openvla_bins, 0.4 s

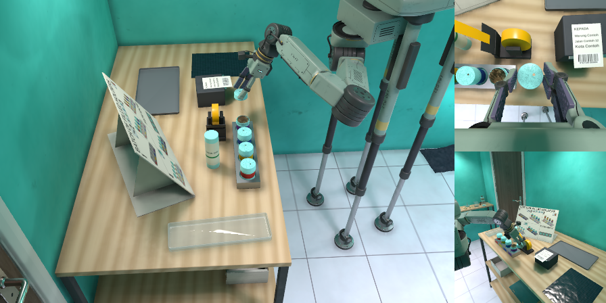R 52 -224 1499, -47 65 59, -7 -70 71, 49. Base. Camera 1031, -2 -71 -70

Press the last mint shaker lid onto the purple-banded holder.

129 141 118 128 128 128 82 128 128 128
